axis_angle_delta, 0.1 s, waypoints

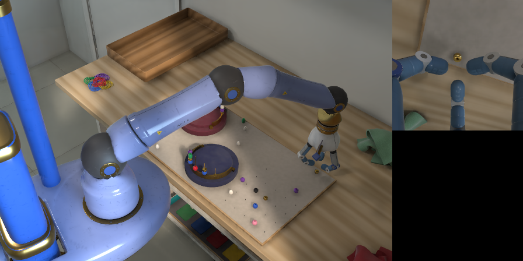R 664 -132 50, 0 0 -100, -8 100 0, 25, tips 0 -21 133, 18 10 132, -18 10 133. Base. Camera -158 -833 1141, 36 64 -68, 86 -50 -1

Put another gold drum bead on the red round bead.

position: 0.0 0.0 -2.5; rotation: -0.23 -0.97 -0.12 0.2; gripper: 2.5; thumb: 0.0 0.1 -0.1; index: 0.0 -0.1 0.0; middle: 0.0 0.0 0.0
base: 0.0 0.0 0.0
